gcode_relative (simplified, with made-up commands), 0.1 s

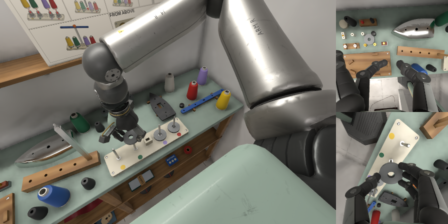R 425 -73 131, 2 -1 -100, 80 60 1, 49, tips 0 -36 145, 23 23 146, 0 31 146, -23 21 147. L 490 360 213, 30 -4 -95, -14 -99 0, 20, tips 0 19 145, 23 -102 129, 0 -18 147, -23 -102 129. Base. Camera 118 -39 611, 53 -34 -78, -54 -84 0

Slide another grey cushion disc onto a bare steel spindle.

T1 G91 G1 X-0.2 Y-0.4 Z-3.7 A-0.2 B-0.2 C0.0 S34.5
T2 G91 G1 X0.0 Y0.0 Z0.0 A0.0 B0.0 C0.0 S19.9
